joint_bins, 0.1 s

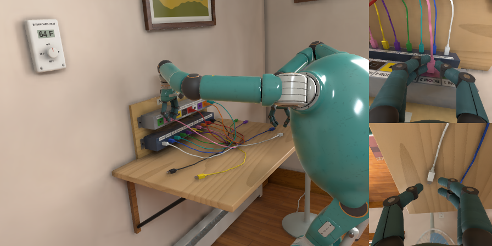R joints 108 72 -96 135 84 -76 77, 358 -207 66, 4 -12 -99, 99 16 2, 29, tips 0 -23 146, 12 23 147, -12 22 146. L joints 100 56 -62 60 89 -92 -53, 648 266 177, 10 -8 -99, -18 98 -10, 9, tips 0 16 144, 12 -7 146, -12 -13 145. Torso joints 434. Base. Camera -461 1173 553, 72 -64 -27, -68 -73 -9

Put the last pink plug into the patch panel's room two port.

128 128 128 128 128 128 128 58 128 128 128 128 128 128 128 128 128 129 127 128 125 128 128 126 0 128 128 128 128 128 128 128 128 128 128 128 128 128
